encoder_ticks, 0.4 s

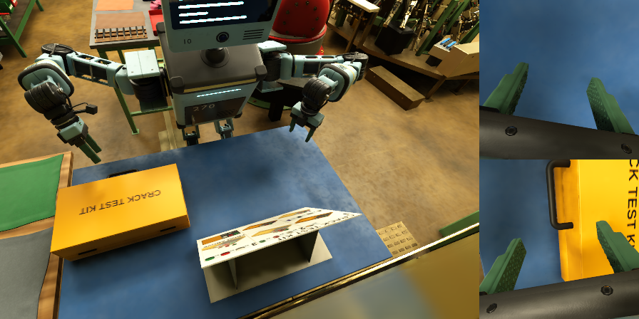R joints 111 128 -67 134 -61 74 -94, 271 -457 172, 37 28 -89, 90 14 42, 80. L joints 135 69 -91 135 105 -96 7, 354 282 139, -1 0 -100, 87 49 -1, 67. Torso joints 386. Base. Camera 877 -201 812, -56 24 -80, 33 94 6
3309,3501,1284,3575,1351,2893,980,80,3586,2831,1010,3589,3244,956,2123,67,386,0,0,2048

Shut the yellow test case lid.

3306,3497,1286,3574,1351,2894,984,80,3586,2830,1010,3587,3243,956,2122,67,386,-70,0,2049
